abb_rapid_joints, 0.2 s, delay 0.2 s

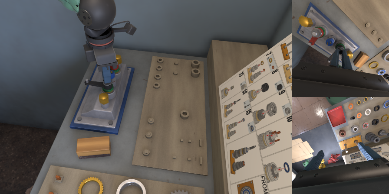R joints 108 43 -88 117 -71 96 -104, 633 -106 400, 0 0 -100, 0 100 0, 110. L joints 26 114 -51 121 98 -60 -132, 448 686 134, 0 0 -100, 56 -83 0, 10. Torso joints 666. Base. Camera 673 251 601, -15 63 -76, 97 26 2
T_ROB_R: MoveAbsJ [108.5,42.6,-88.0,117.5,-71.4,96.3,-103.8], vmax, fine, tool0;
T_ROB_R: g_MoveTo 110.0;
T_ROB_L: MoveAbsJ [26.2,113.6,-51.1,120.9,98.0,-59.8,-132.4], vmax, fine, tool0;
T_ROB_L: g_MoveTo 10.3;
Set_torso [666.3];
Set_base [0.0,0.0,0.0];

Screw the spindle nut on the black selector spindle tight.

T_ROB_R: MoveAbsJ [108.4,42.5,-88.1,117.4,-71.5,96.3,-103.8], vmax, fine, tool0;
T_ROB_L: MoveAbsJ [26.0,113.4,-50.9,120.7,97.9,-60.3,-132.4], vmax, fine, tool0;
T_ROB_L: g_MoveTo 25.8;
Set_base [0.0,-0.1,0.0];
